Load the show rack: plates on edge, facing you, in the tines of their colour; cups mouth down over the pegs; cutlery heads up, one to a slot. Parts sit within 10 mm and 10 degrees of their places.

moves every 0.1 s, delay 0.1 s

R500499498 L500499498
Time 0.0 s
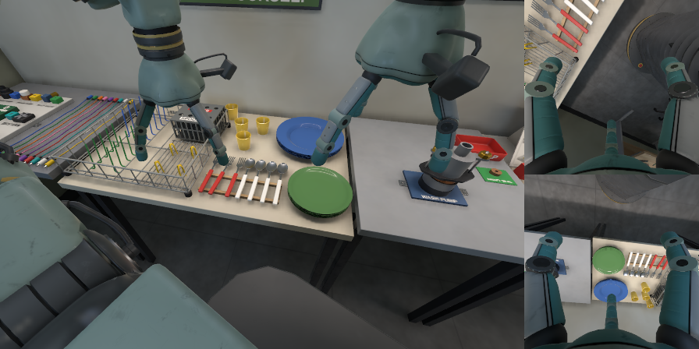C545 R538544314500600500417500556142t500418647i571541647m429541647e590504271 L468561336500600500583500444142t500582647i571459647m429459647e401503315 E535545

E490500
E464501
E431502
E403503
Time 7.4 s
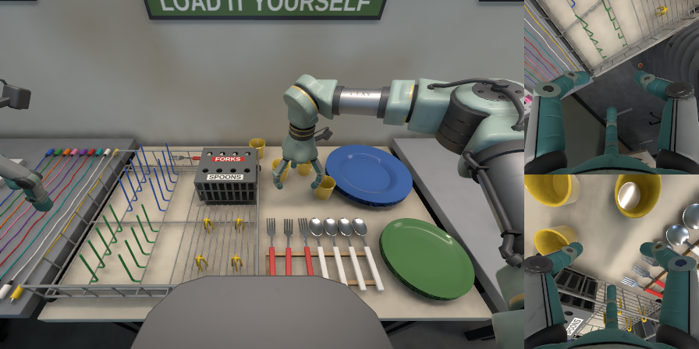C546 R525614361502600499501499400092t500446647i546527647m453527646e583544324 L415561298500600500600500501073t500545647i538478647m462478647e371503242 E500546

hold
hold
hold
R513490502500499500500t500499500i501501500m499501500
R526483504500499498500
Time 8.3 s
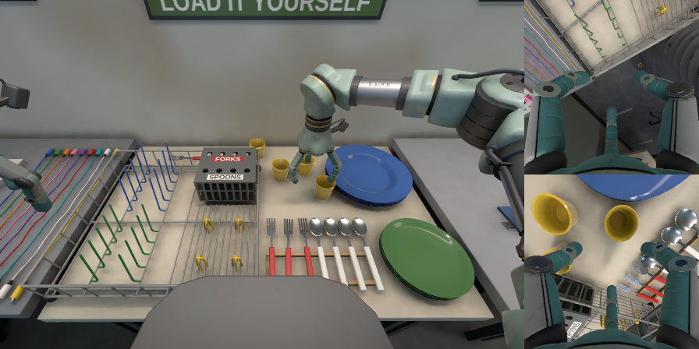C546 R538610364507600498500498400094t500445647i547528647m453528646e588540322 L415560297500600500600500501073t500545647i538478647m462478647e371503242 E500546

R534513506
hold
hold
hold
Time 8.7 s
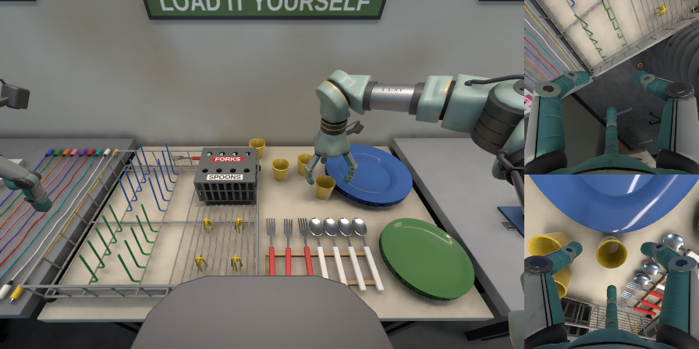C546 R549614366511599498497498400094t500445647i547528647m453528646e593541320 L415560297500600500600500501073t500545647i538478647m462478647e371503242 E500546

hold
R501507499t500504500i497498500m504497500
R501515499499500499500t500505500i496497500m505497500
R501522499
R501524499t500504500i496498500m505497500
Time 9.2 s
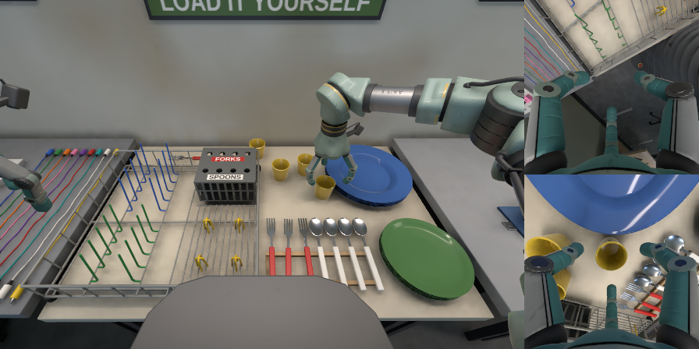C546 R549616366511599498497498400088t500448647i545526647m456526646e593542320 L415560297500600500600500501073t500545647i538478647m462478647e371503242 E500546

R501524499t500504500i496498500m504497500
R501522498t500504500i496498500m504497500
R501515498t500505500i496497500m504498500
R501508498t500505500i496497500m504498500
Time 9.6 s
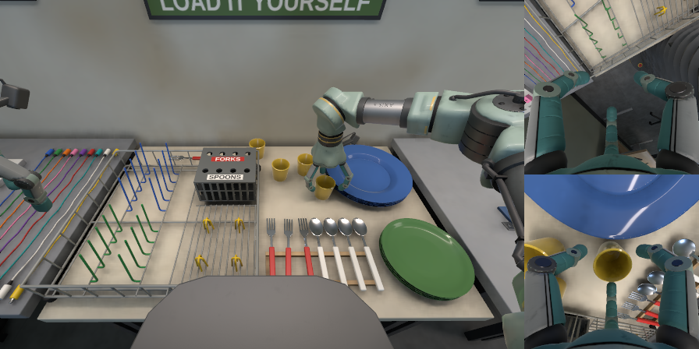C546 R549624366512599497497497400077t500453647i541524647m460523646e592547321 L415561297500600500600500501073t500545647i538478647m462478647e371503242 E500546

Rt500505500i496497500m504498500
Rt500505500i495498500m504498500
Rt500505500i495498500m504498500
Rt500505500i495498500m504498500
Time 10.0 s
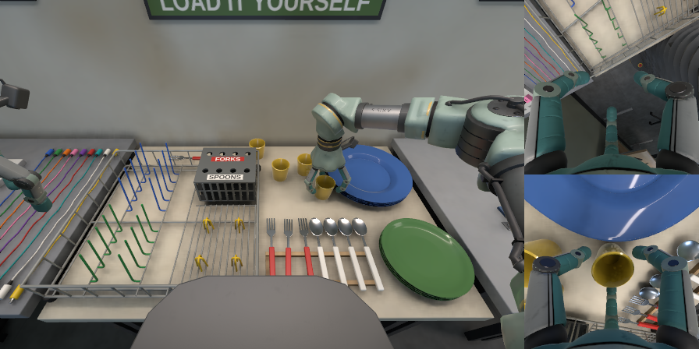C546 R549626365512599497497497400066t500459647i536520647m465520646e592548321 L415560297500600500600500501073t500545647i538478647m462478647e371503242 E500546

Rt500506500i495497500m504498500
Rt500506500i495497500m504498500
Rt500506500i495497500m504498500
Rt500506500i495497500m501499500
